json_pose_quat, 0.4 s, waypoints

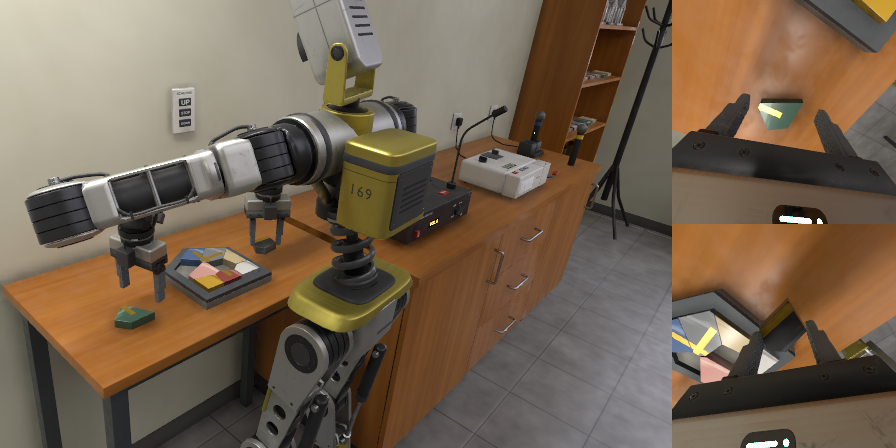R 306 -91 878, 0 0 -100, -60 -80 0, 57. L 337 258 867, 1 -5 -100, -98 -19 0, 87. Base. Camera -509 835 1502, 50 -76 -41, -80 -58 11
{"right": {"position": [0.306, -0.091, 0.878], "rotation": [0.000, 0.949, -0.314, -0.002], "gripper": 0.057}, "left": {"position": [0.337, 0.258, 0.867], "rotation": [0.015, 0.771, -0.637, 0.019], "gripper": 0.087}, "base": [0.000, 0.000, 0.000]}

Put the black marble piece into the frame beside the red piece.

{"right": {"position": [0.312, -0.066, 0.878], "rotation": [0.001, 0.987, -0.160, -0.001], "gripper": 0.047}, "left": {"position": [0.337, 0.282, 0.851], "rotation": [0.000, 0.697, -0.717, -0.002]}}
